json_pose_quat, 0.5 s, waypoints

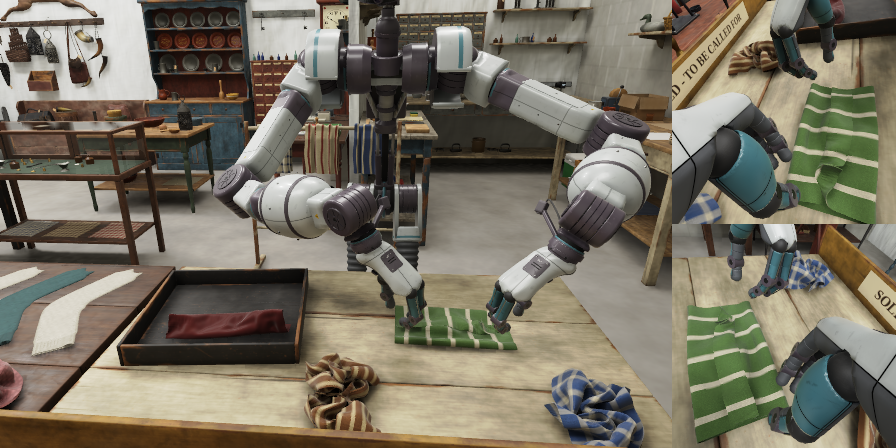R 653 44 881, -33 2 -94, 63 75 -21, 30, tips 22 33 153, 30 83 155, 6 84 155. L 662 272 885, -32 -2 -95, -55 81 17, 31, tips 22 -32 154, 30 -83 155, 6 -83 155. Base. Camera 1499 11 1402, -93 -11 -36, -11 99 -2
{"right": {"position": [0.653, 0.044, 0.881], "rotation": [0.160, -0.352, -0.921, 0.050], "gripper": 0.030, "thumb": [0.022, 0.033, 0.153], "index": [0.030, 0.083, 0.155], "middle": [0.006, 0.084, 0.155]}, "left": {"position": [0.662, 0.272, 0.885], "rotation": [0.157, 0.302, -0.939, -0.042], "gripper": 0.031, "thumb": [0.022, -0.032, 0.154], "index": [0.030, -0.083, 0.155], "middle": [0.006, -0.083, 0.155]}, "base": [0.000, 0.000, 0.000]}

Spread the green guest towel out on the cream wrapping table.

{"right": {"position": [0.655, 0.035, 0.883], "rotation": [0.148, -0.358, -0.921, 0.050], "thumb": [0.022, 0.032, 0.153]}, "left": {"position": [0.649, 0.266, 0.884], "rotation": [0.099, 0.342, -0.934, 0.010], "gripper": 0.049, "thumb": [0.022, -0.023, 0.154], "index": [0.030, -0.093, 0.155], "middle": [0.006, -0.093, 0.155]}}
